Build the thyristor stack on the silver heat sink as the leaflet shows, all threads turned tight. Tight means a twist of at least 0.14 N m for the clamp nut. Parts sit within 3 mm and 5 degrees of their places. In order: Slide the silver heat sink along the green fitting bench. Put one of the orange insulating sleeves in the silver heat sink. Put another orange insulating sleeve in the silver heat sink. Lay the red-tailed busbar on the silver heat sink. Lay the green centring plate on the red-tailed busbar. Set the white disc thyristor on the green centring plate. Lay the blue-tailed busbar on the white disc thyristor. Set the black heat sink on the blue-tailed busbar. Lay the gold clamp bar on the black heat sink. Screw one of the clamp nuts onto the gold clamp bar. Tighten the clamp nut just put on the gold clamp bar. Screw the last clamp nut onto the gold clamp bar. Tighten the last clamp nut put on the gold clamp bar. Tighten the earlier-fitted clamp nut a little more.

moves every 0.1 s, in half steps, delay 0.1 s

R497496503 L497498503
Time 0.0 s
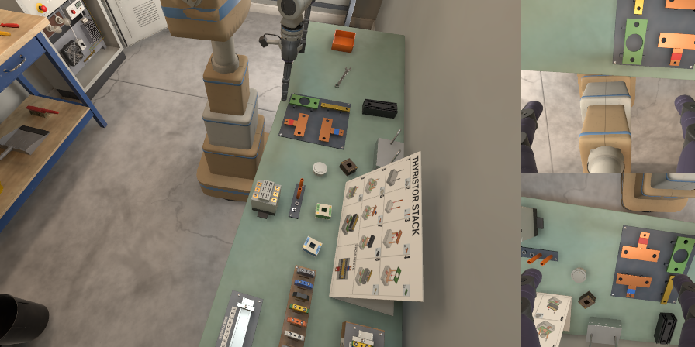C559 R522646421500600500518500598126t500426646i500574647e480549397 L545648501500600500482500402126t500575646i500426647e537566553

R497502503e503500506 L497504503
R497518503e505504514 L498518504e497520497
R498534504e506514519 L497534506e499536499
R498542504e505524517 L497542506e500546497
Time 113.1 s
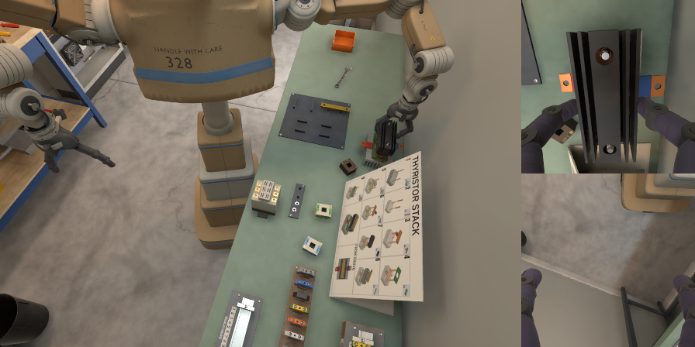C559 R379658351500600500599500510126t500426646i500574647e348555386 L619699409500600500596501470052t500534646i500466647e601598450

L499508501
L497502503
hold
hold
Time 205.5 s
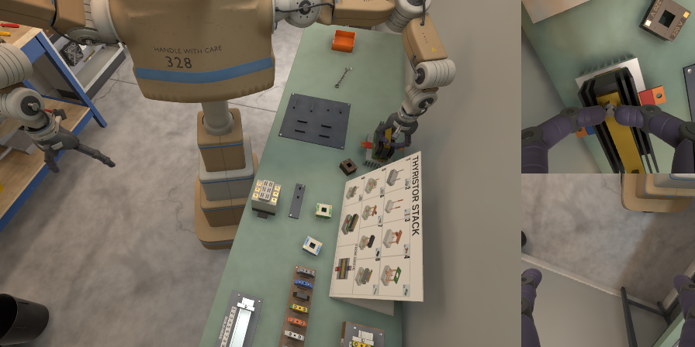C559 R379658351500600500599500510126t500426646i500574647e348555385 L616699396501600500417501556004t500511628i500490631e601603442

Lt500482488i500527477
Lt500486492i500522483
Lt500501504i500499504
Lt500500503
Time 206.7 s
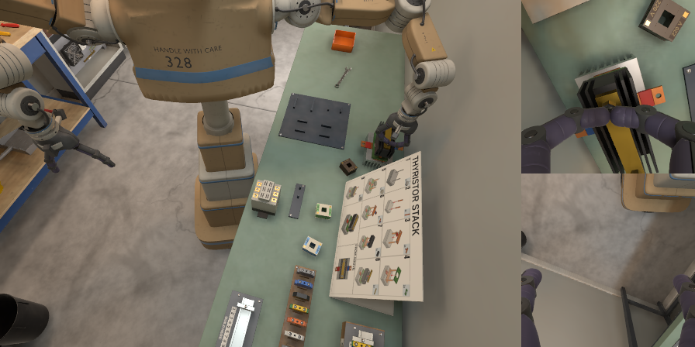C559 R379658351500600500599500510126t500426646i500574647e348555386 L616699397501600500417500556008t500514629i500489629e601603442

Lt500503501
Li500498501
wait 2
L497498503
Lt500494500i500505500
hold
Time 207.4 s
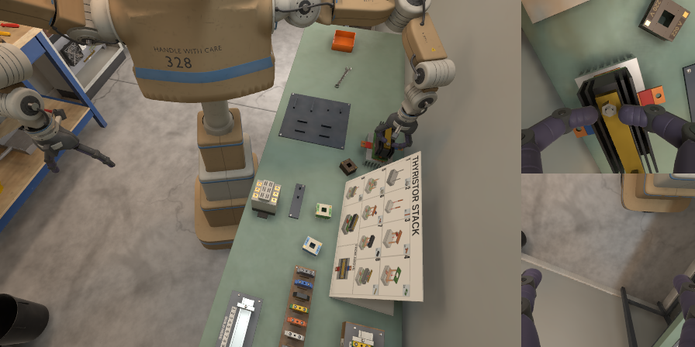C559 R379658351500600500599500510126t500426646i500574647e348555386 L616699397501600500417501556017t500517630i500483631e601603442

Li500505500
Lt500502500i500505500
Li500505500
Lt500497498i500506497
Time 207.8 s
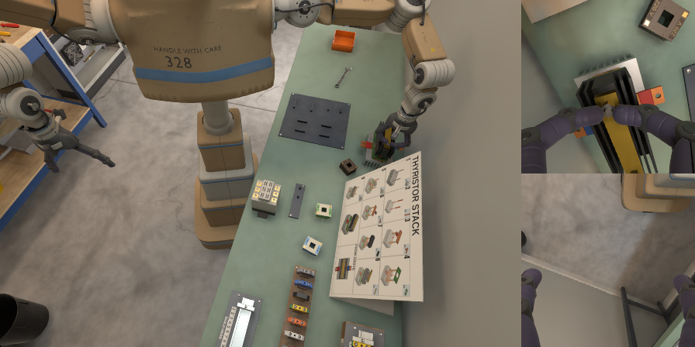C559 R379658351500600500599500510126t500426646i500574647e348555385 L616699397501600500417501556008t500513630i500489631e601603442

Lt500487493i500518487
Lt500480486i500528475
Lt500478483i500531470
Lt500477482i500533469
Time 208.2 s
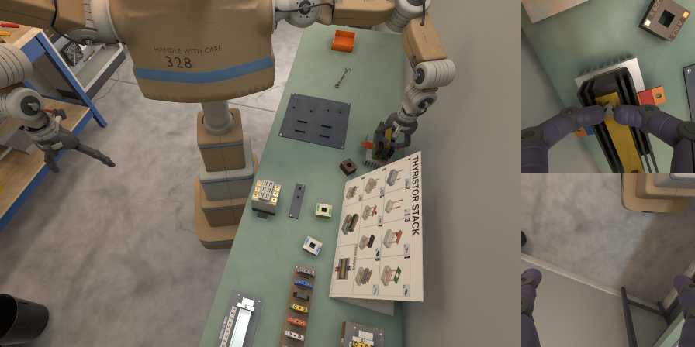C559 R379658351500600500599500510126t500426646i500574647e348555386 L616699397501600500417500556007t500513630i500489631e601603442

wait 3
L499498501500544500500
L499498501499586501500
L499498501499608501500
L499498501500608500500
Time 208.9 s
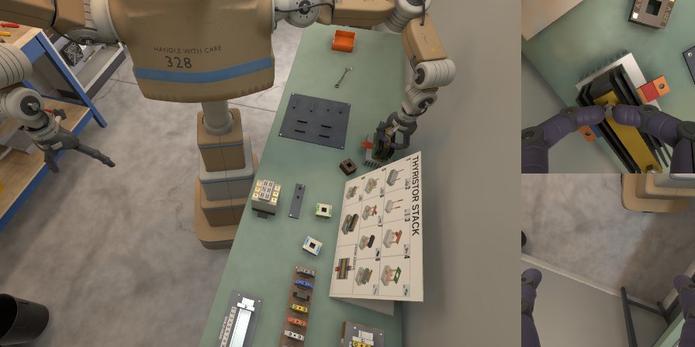C559 R379658351500600500599500510126t500426646i500574647e348555385 L616699397500600499444500583007t500512630i500489632e601603442

L499498501500610500500
L499498501500610500500
L499498501500608500500
L499498501499608499500
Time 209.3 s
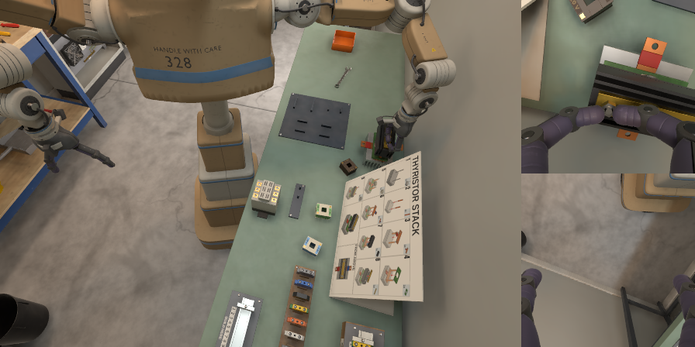C559 R379658351500600500599500510126t500426646i500574647e348555385 L616699397500600500519500598007t500512630i500489632e601604441

L497498503499608499500
L497498503500608500500
L499498501500610500500
L499498501500608500500
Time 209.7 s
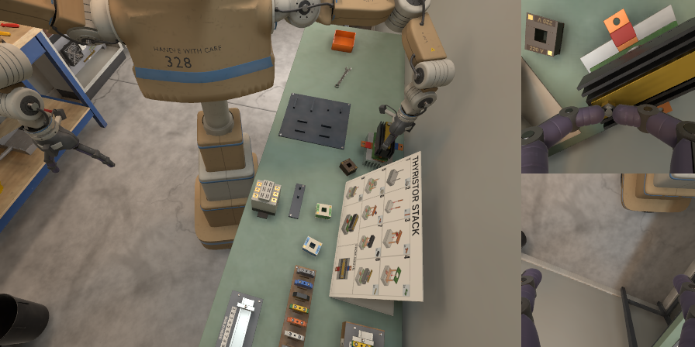C559 R379658351500600500599500510126t500426646i500574647e348555385 L615699397500600500576500565007t500512630i500489632e601603442

L497498503500608500500
L497498503500602500500
L499498501500568500500
L499498501500528500500
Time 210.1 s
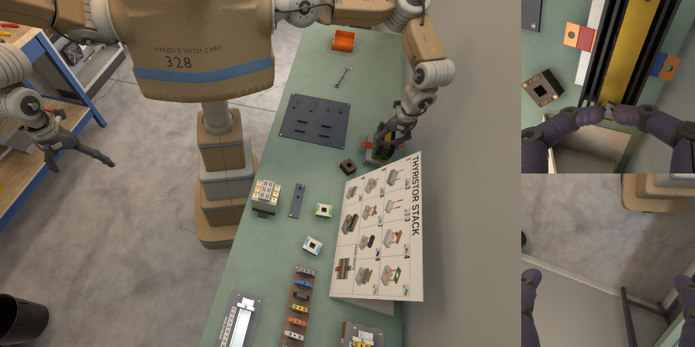C559 R379658351500600500599500510126t500426646i500574647e348555385 L615699397500600500599500488007t500512630i500489632e601603442

hold
hold
L499498501500514500500
L497498503500530500500
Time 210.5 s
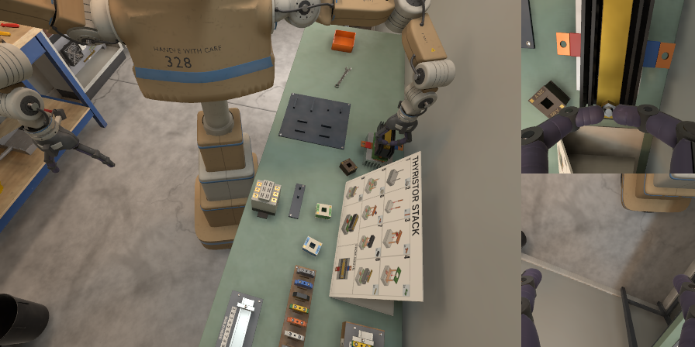C559 R379658351500600500599500510126t500426646i500574647e348555385 L615699397500600500598500481007t500512630i500489632e601603442

L497498503500536500500
L499498501500538500500
L499498501500538500500
L497498503500536500500
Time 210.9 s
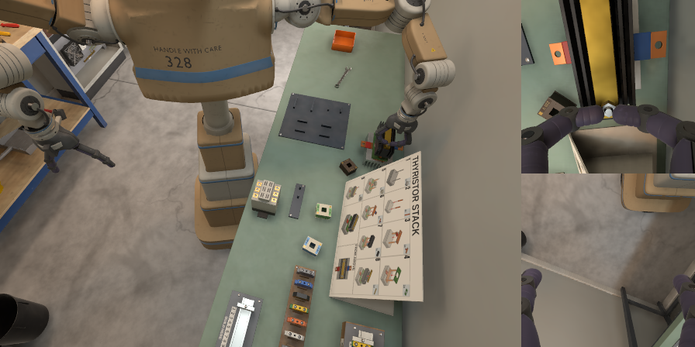C559 R379658351500600500599500510126t500426646i500574647e348555385 L615699397500600500590500457007t500512630i500489632e601603442

L497498503500524500500
hold
hold
L497498503500514500500
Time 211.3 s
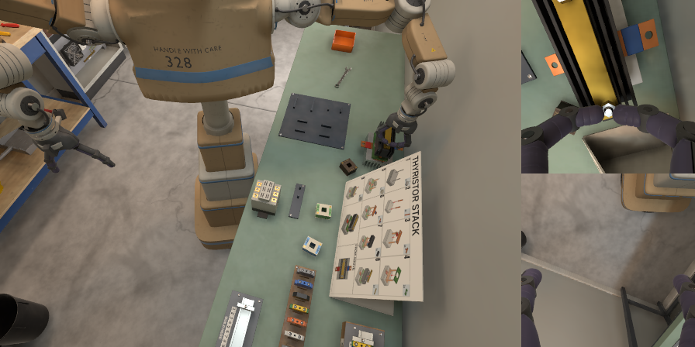C559 R379658351500600500599500510126t500426646i500574647e348555385 L615699397500600500583500445007t500512630i500489632e601603442

L497498503500530500500
L497498503500538500500
L497498503500538500500
L497498503500538500500
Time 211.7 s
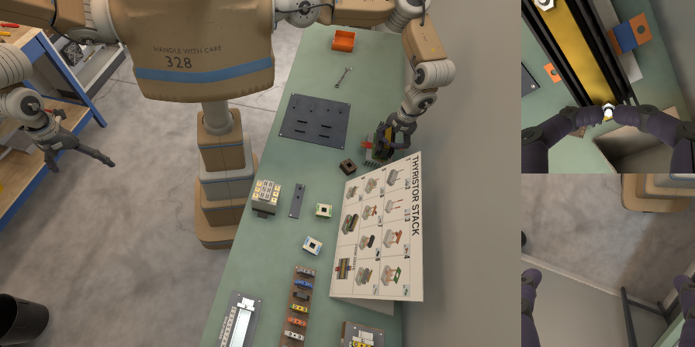C559 R379658351500600500599500510126t500426646i500574647e348555385 L615699397500600500571500429007t500512630i500489632e601603442

L497498503500536500500
L497498503500522500500
hold
L497498503500502500500
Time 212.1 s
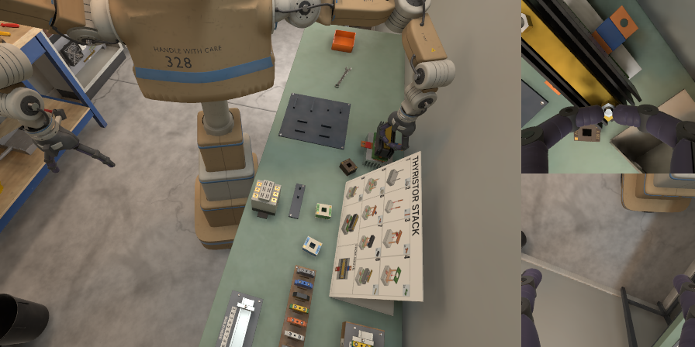C559 R379658351500600500599500510126t500426646i500574647e348555385 L615699397500600500555500416007t500512630i500489632e601603442

hold
hold
L497498503500514500500
L497498503500530500500
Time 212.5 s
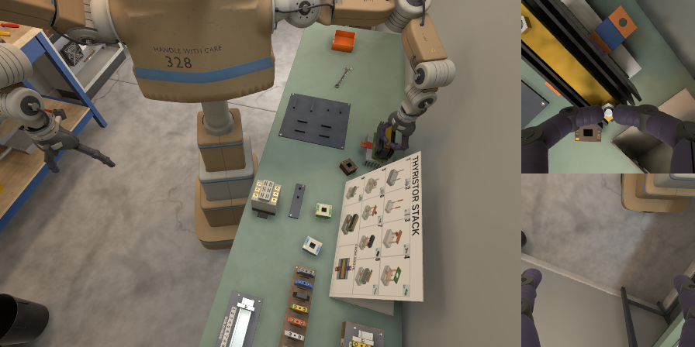C559 R379658351500600500599500510126t500426646i500574647e348555385 L615699397500600500554500416007t500512630i500489632e601603442

L497498503500538500500
L497498503500538500500
L497498503500538500500
L497498503499536499500
